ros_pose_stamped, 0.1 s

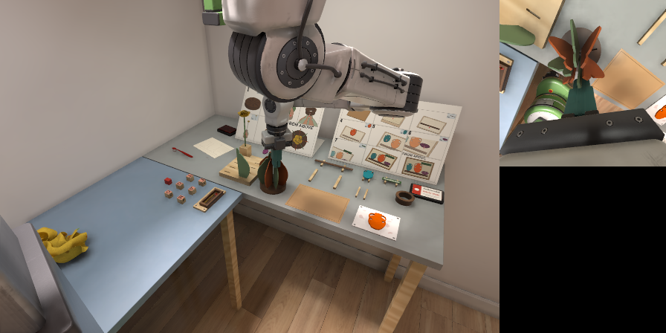R 632 243 933, 0 0 -100, 84 -54 0, 2. Base. Camera 10 -271 1452, 58 60 -55, 71 -71 -4
pose: {position: {x: 0.6318, y: 0.2430, z: 0.9328}, orientation: {x: 0.876, y: 0.482, z: 0.000, w: 0.001}}
gripper: {position: 0.0019}
base: {forward: 0.0000, left: 0.0000, turn_left: 0.000}

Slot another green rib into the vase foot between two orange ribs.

pose: {position: {x: 0.6315, y: 0.2430, z: 0.9248}, orientation: {x: 0.876, y: 0.482, z: 0.001, w: 0.001}}
gripper: {position: 0.0000}
base: {forward: 0.0002, left: 0.0001, turn_left: 0.000}
